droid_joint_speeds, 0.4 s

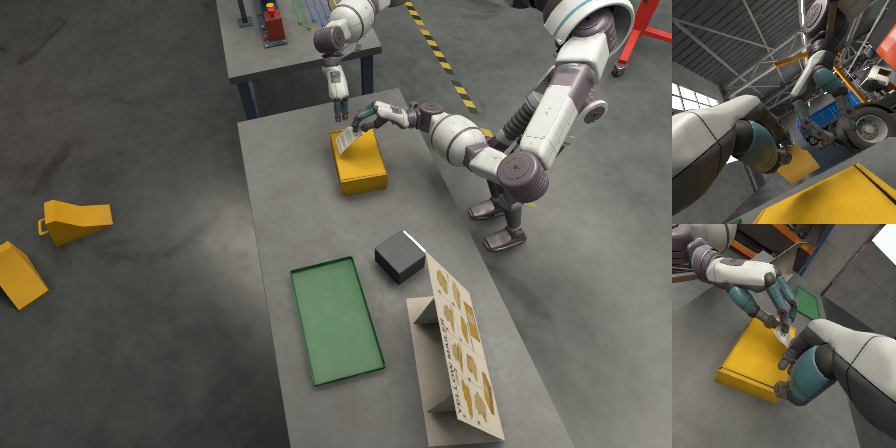R joints 94 36 -71 87 95 -65 -36, 773 -40 963, 0 1 -100, 17 98 1, 22, tips 21 37 153, 29 79 154, 6 80 154. L joints 85 45 -95 119 -41 -76 103, 740 68 975, 86 -7 -50, -50 4 -86, 0, tips 22 -50 152, 33 -68 154, 9 -67 153. Torso joints 470. Base. Camera 1013 1292 2149, -7 -58 -81, -97 23 -8

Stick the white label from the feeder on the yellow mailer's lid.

[0.00, 0.00, 0.00, 0.00, 0.00, 0.00, 0.00, 0.82, 0.000, 0.000, 0.000, 0.000, 0.000, 0.000, 0.000, 0.000, 0.000, -0.09, -0.01, -0.06, -0.06, -0.14, -0.02, 0.09, 1.00, 0.000, 0.000, 0.000, 0.000, 0.000, 0.000, 0.000, 0.000, 0.000, 0.002, 0.000, 0.000, 0.000]
